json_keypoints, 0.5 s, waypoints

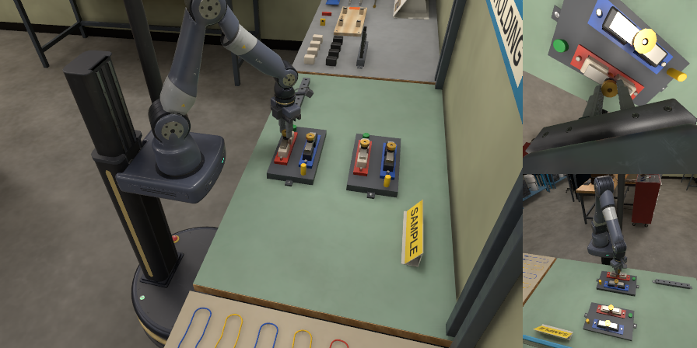R 370 219 943, 0 0 -100, 77 -64 0, 27. Base. Camera 657 -912 1816, -24 70 -67, 96 27 -6
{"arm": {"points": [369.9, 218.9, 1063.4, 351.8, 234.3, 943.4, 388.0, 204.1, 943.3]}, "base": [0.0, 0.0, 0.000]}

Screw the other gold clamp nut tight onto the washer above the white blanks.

{"arm": {"points": [370.2, 218.7, 1062.1, 342.6, 233.4, 942.1, 397.3, 203.9, 942.0]}, "base": [0.0, -0.2, 0.000]}
